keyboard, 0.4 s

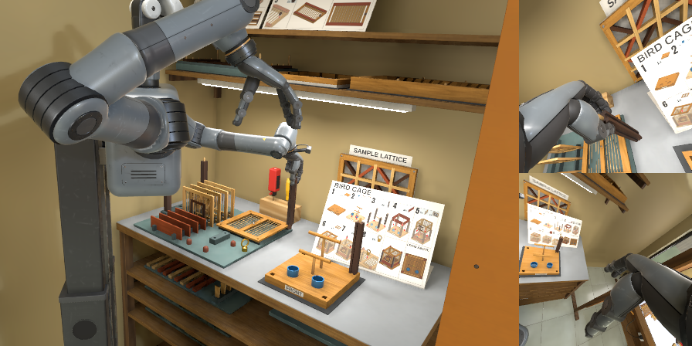R 21 147 876, 0 100 0, 98 0 21, 96, tips 17 -13 122, 29 106 123, 6 107 125, -18 107 121. L 161 485 1537, -1 100 -1, -38 -2 -93, 16, tips 16 -30 123, 25 -63 124, 6 -62 124, -13 -42 57. Camera 1588, 2 29 96, 100 -6 0

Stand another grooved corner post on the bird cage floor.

L> d32 f5 s86 e13 x15
